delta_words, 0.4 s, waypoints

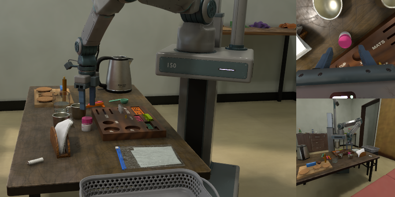R -218 407 1418, 1 100 -1, 37 0 93, 62. Base. Camera 512, 1 26 97, 100 -4 0

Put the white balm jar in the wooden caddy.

R left 2 down 72 near 1 ccw 1 tipleft 1 B500500500
